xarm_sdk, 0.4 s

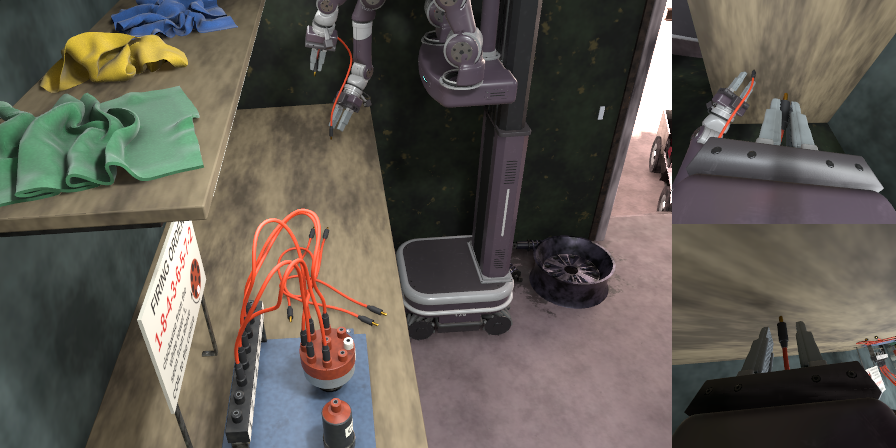R 446 -94 866, 48 48 -73, -69 73 3, 34. L 500 26 1145, 24 -21 -95, 97 3 23, 14. Base. Camera 444 1864 1831, 1 -81 -58, -100 3 -6
right.set_servo_cartesian([446.0, -94.4, 865.5, 177.7, 42.8, -138.2])
right.set_gripper_position(309)
left.set_servo_cartesian([499.7, 25.5, 1145.0, 166.1, 12.2, 89.0])
left.set_gripper_position(123)
base.move(0.0, 0.0, 0.0)

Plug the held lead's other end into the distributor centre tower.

right.set_servo_cartesian([461.2, -80.9, 854.1, 177.8, 43.2, -138.2])
left.set_servo_cartesian([500.1, 25.6, 1145.0, 166.2, 12.3, 89.0])
left.set_gripper_position(0)
base.move(0.0, -0.1, 0.0)
